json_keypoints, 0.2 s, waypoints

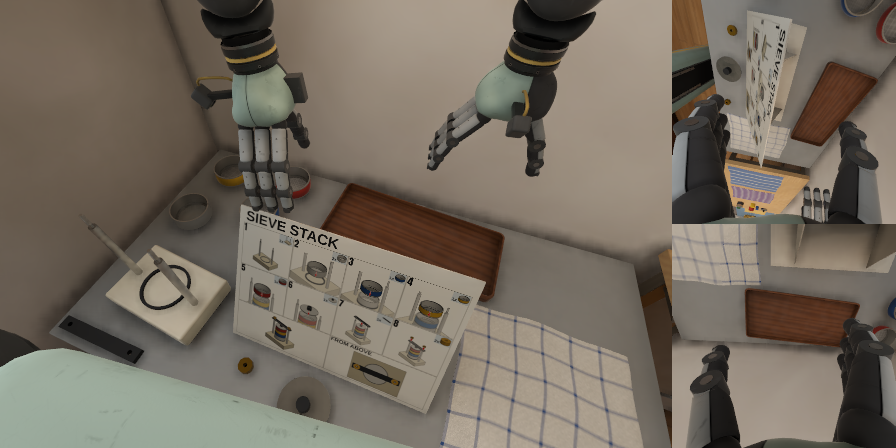R 548 -114 361, 0 0 -100, 0 100 0, 126, tips 0 -75 145, 23 74 147, 0 74 147, -23 74 147. L 453 171 368, -8 -18 -98, 100 1 -8, 126, tips 0 76 145, 23 -74 147, 0 -74 147, -23 -74 147. Base. Camera 128 18 690, 59 14 -80, 24 -97 0
{"right": {"points": [548.1, -114.1, 480.8, 547.7, -187.5, 361.0, 547.8, -41.4, 360.6], "thumb": [0.0, -75.3, 145.1], "index": [23.0, 73.6, 146.7], "middle": [0.0, 73.6, 146.7], "ring": [-23.0, 73.6, 146.7]}, "left": {"points": [461.9, 192.4, 485.2, 525.6, 171.5, 361.8, 379.9, 169.8, 373.3], "thumb": [0.0, 75.7, 144.9], "index": [23.0, -74.1, 146.5], "middle": [0.0, -74.1, 146.5], "ring": [-23.0, -74.1, 146.5]}, "base": [0.0, 0.0, 0.000]}

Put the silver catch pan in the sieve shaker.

{"right": {"points": [548.1, -114.0, 480.6, 547.7, -187.3, 360.8, 547.8, -41.2, 360.4]}, "left": {"points": [460.3, 194.3, 493.7, 527.1, 185.2, 370.4, 381.6, 175.2, 378.9]}}
